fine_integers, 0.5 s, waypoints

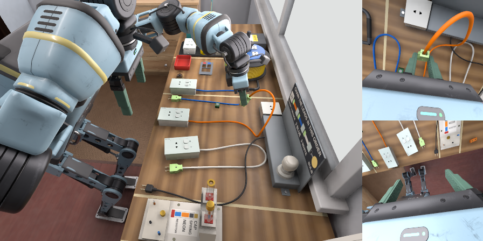R 389 -187 315, 0 0 -100, 0 -100 0, 110. L 691 55 106, 27 0 -96, -1 -100 0, 27. Base. Camera 566 -569 634, -12 68 -72, 99 13 -5
38950,-18694,31463,-31412,1,-10,11000,69052,5455,10629,31073,-71,4326,2725,0,0,0

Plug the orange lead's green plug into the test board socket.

38969,-18704,31446,-31411,1,-4,11000,79789,9262,9318,30012,-73,9238,11,-1,1,0
